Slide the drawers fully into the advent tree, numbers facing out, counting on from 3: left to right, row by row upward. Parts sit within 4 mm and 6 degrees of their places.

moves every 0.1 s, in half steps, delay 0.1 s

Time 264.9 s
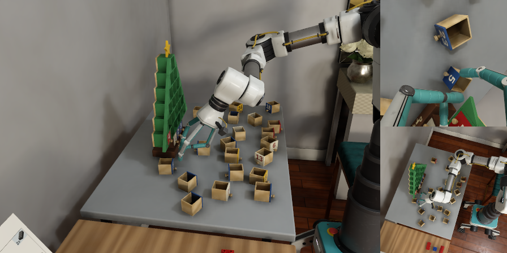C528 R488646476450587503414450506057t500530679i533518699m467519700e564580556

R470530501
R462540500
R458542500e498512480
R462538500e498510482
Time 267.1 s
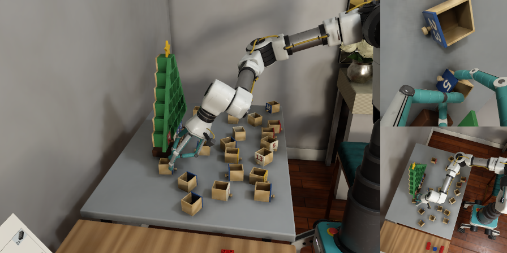C528 R479655477450586502414450504045t500530679i525513701m475513701e563583552

R563440492
R577436489502502500500e502478524
R598428487e502476526
R618416485502502502500e503474528
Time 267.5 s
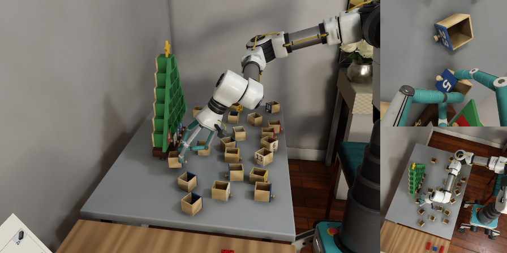C528 R489647476450586503414449505044t500530679i525513701m475513701e564581556

R634406488501500506500e505476531
R641404495501500510500e505476531
R642404507501500510500e505476531
R630406526503502512500e507474533
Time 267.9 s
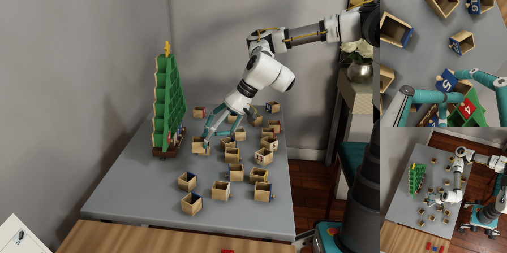C528 R510632474446584503416446505044t500530679i525513701m475513701e565577561

R585428560503502512500e522478560
R530458589503502512500e540482586
R461500599503502512500e549494593
R411532590503500512500e549506579
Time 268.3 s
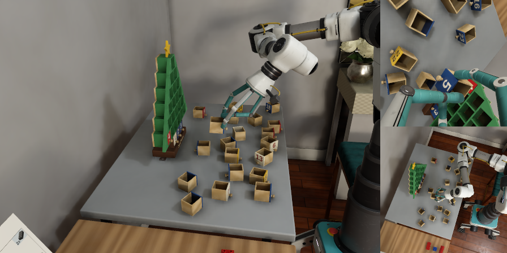C528 R522621485440580504420440505044t500530679i525512701m475513701e568574570

R379556573e539514554
R368564558503500506500e527518533
R381558543502500504500e515516515
R407548531e508514505
